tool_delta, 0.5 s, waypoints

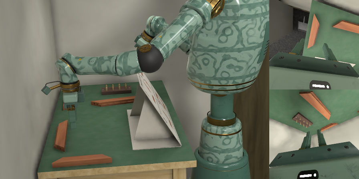R -26 542 2018, -53 82 20, -37 0 -93, 22. L -248 597 1386, 0 100 0, -10 0 100, 63. Base. Camera 765, -2 33 94, 100 5 0

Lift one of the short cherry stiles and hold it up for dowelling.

R552500576 L500500592
